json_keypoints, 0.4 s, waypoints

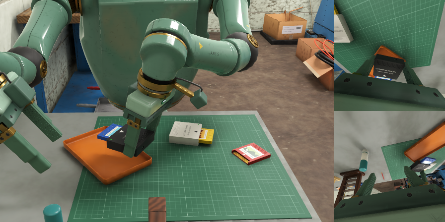R 657 -231 944, 5 56 -83, -99 10 1, 79. L 551 -72 878, -15 -21 -97, 81 -59 1, 74. Camera 1169 -130 1254, -88 16 -45, 18 98 1
{"right": {"points": [651.0, -298.1, 1043.0, 706.2, -236.1, 943.2, 607.9, -226.0, 944.1]}, "left": {"points": [569.2, -46.2, 994.1, 589.3, -99.8, 878.6, 513.6, -44.0, 877.8]}}

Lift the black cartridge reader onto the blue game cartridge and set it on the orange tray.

{"right": {"points": [651.2, -299.9, 1043.4, 706.5, -238.3, 943.4, 608.3, -227.9, 944.3]}, "left": {"points": [537.4, -105.5, 977.3, 532.2, -158.4, 861.7, 490.1, -85.5, 860.9]}}
